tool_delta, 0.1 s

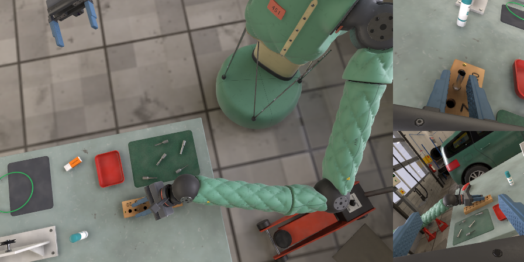R -337 739 442, 30 7 -95, -90 35 -26, 110. L -200 1021 -45, -80 50 -32, -38 0 93, 25. Camera 1066, 0 98 21, 100 0 0

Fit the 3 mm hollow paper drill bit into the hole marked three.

R500500500500500500500 L503500497
